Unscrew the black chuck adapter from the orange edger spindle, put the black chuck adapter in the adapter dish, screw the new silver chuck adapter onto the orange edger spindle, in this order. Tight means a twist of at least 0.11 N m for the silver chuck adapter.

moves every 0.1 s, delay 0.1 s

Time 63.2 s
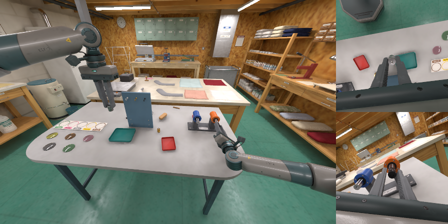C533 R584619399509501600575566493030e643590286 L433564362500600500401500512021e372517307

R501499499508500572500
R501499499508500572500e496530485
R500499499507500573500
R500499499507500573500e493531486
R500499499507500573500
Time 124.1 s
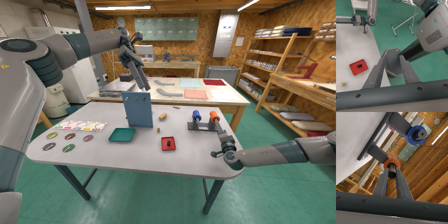C533 R584619400509500600451413504021e635563302 L475544367544571445471453417044e409513328

R500499499502500523500
R500499499504500545500e510521488
R500499499506500562500
R500499499507500570500
R500499499507500572500
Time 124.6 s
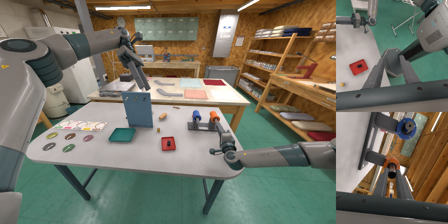C533 R584619400509500600499400500021e639572297 L475544367544571445471453417044e409513329

R500499499507500572500e508534482
R500499499507500572500
R500499499507500572500
R500500499507500573500e503531484
R500500499507500572500
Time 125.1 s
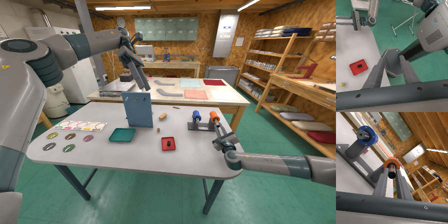C533 R584619400509500600585448492021e642586288 L475544367544571445471453417044e409513329

R499500499507500572500
R499500499507500572500e498531486
R499500500507500573500
R499500500507500573500
R499500500507501573500e494531486
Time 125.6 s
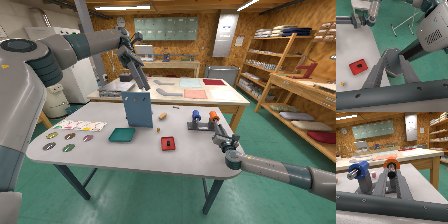C533 R584619400509500600592539491021e643596283 L475544367544571445471453417044e409513329

R499500499507501572500
R499500500507500572500
R498500500507500572500e490533486
R498499500507500573500
R498499500507500573500
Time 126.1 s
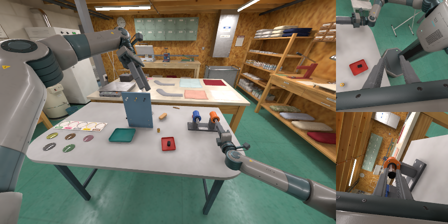C533 R584619400509500600502600499021e640611275 L475544367544571445471453417044e409513329

R498499500507500573500e482537485
R498499500506500568500
R499499499505500549500
R499499499503500527500
hold
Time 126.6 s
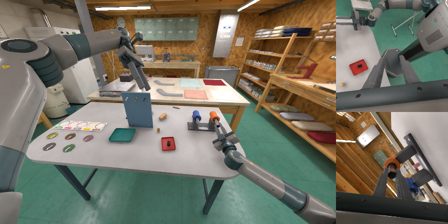C533 R584619400509500600422563507021e634624269 L475544367544571445471453417044e409513329

hold
hold
hold
R498498500498500477510
R498498500495500454509e512473516
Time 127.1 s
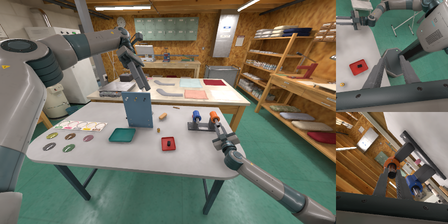C533 R584619400509500600420559507021e633624268 L475544367544571445471453417044e409513329

R498499500494500435500
R501499499493501429500e516462521
R501499498493500428500
R501498499493500428500
R501499499493500428500e508466519
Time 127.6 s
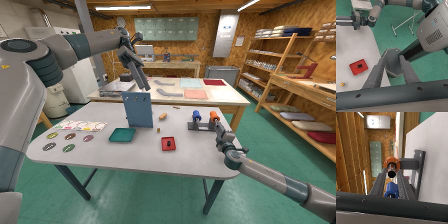C533 R584619400509500600498600500030e639612275 L475544367544571445471453417044e409513329

R500499499493500427500
R500499499493500427500
R500499499492500427500e503468518
R500499499493501428500
R500498499493500428500
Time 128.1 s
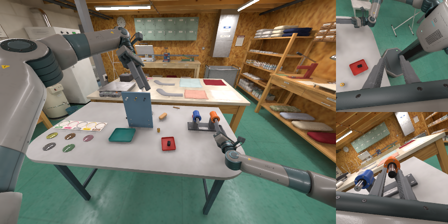C533 R584619400509500600585552492030e642599281 L475544367544571445471453417044e409513329

R499499499493500428500e498470519
R499498499492500428500
R499498499493500428500
R500498499493500427500e494468520
R500499499493500427500
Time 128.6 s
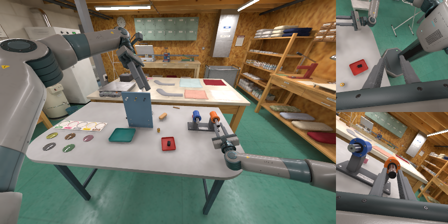C533 R584619400509500600588453492030e642586288 L475544367544571445471453417044e409513328

R500499500493501427500
R500499500493501428500e488467522
R499499500492501428500
R500498499492501428500
R500498499493500431500e483465522
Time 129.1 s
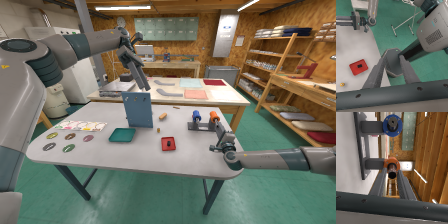C533 R584619400509499600503400499030e639573296 L475544367544571445471453417044e409513328

R500499499495500451500
R501498499497500473500
hold
R500498499499501498470
hold
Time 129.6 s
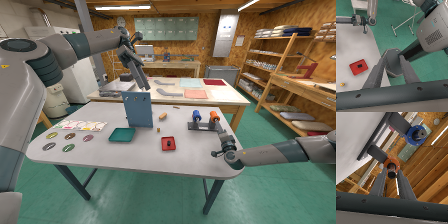C533 R584618400509500600451413504025e635563302 L475544367544571445471453417044e409513328

R499499499
hold
R499499499501500504500
R499499499503500523500
R499499499505500545500
R499499499506500562500e513531483
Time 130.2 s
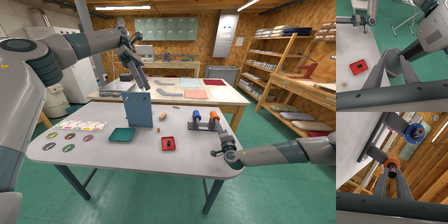C533 R584618400509500600462407503021e635564301 L475544367544571445471453417044e409513328

R499499499507500570500
R499499499507500572500
R499499499507500572500e508535482
R499499499507500572500
R499499499507500572500
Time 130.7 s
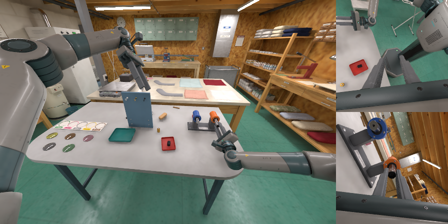C533 R584619400509500600565424494021e641580292 L475544367544571445471453417044e409513329

R499499499507500573500e503532484
R499499499507500573500
R499499499507501572500
R499499499507501572500e498530486
R499499499507500572500
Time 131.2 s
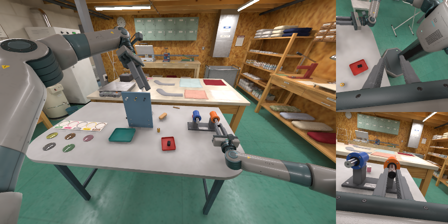C533 R584619400509500600599509491021e643591286 L475544367544571445471453417044e409513329

R499499499507500572500
R499499499507501572500e495530486
R499499499507500573500
R499499499507500573500
R499499499507500573500e490533486
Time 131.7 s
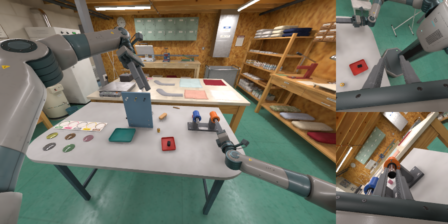C533 R584619400509500600532595497021e641606277 L475544367544571445471453417044e409513329

R499499499507500572500
R499499499507500572500
R499499499507500572500e483536485
R499499499506500569500
R499499499505500550500
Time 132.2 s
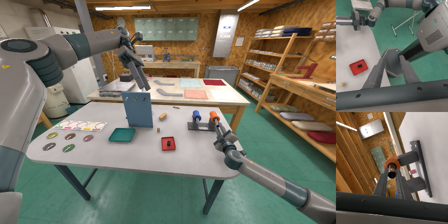C533 R584619400509500600444583505022e637617272 L475544367544571445471453417044e409513329

hold
R500500499501500511500
hold
hold
hold
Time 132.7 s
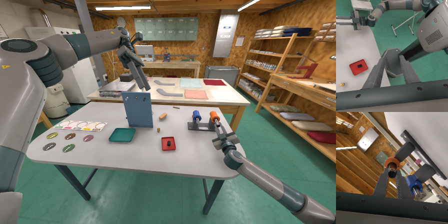C533 R584619400509500600420559507021e633624269 L475544367544571445471453417044e409513329

R500500499499500501529
hold
R500499499500500500500
hold
R499499496
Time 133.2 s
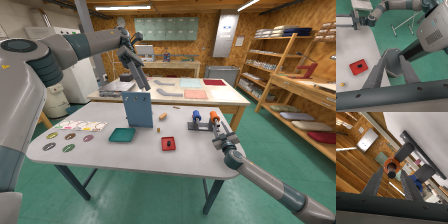C533 R584619400509500600419559507050e634624269 L475544367544571445471453417044e409513329

R498498491
R498497481
R497496469e510498484
R496492457e514496479
R495486449
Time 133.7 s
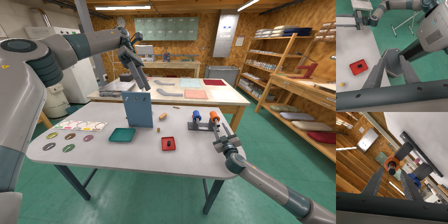C533 R583618392509500600420559507050e637624264 L475544367544570445471453417044e409513329

R495482451
R496483460
R497488474
R498493486
hold
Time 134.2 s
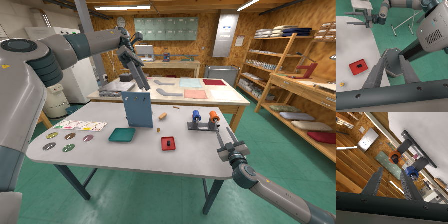C533 R582613377509501600419559507050e641622257 L475544367544571445471453417044e409513329

hold
hold
hold
hold
hold
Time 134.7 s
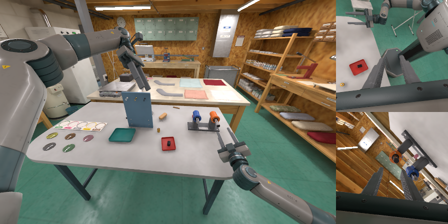C533 R582613377509500600420559507050e641622256 L475544367544571445471453417044e409513329

hold
hold
hold
hold
hold
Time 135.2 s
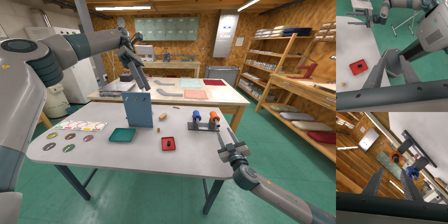C533 R582613377509500600420559507050e641622256 L475544367544571445471453417044e409513329

done
